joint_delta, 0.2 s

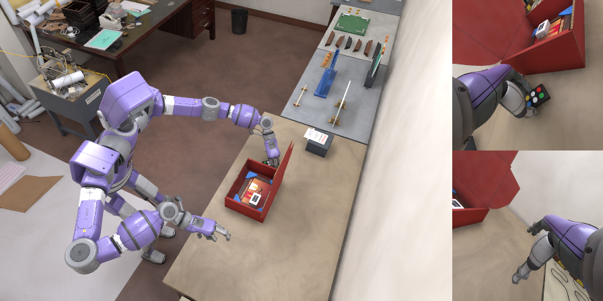R joints 97 76 -78 131 32 -60 64, 517 -257 168, 34 -5 -94, 94 8 33, 96, tips 15 -13 123, 24 105 124, 6 106 125, -10 40 66. L joints 96 30 -76 28 118 -59 -84, 678 273 17, 16 1 -99, -47 88 -7, 38, tips 14 -17 125, 24 -70 126, 6 -70 126, -10 -40 66. Torso joints 440. Base. Camera 676 -709 1269, -15 62 -77, 97 25 1

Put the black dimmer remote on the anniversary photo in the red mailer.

Rt500500500i500501500m500500500r500500500 L499499501498502500497484t501494499i500504499m500503499r500499499
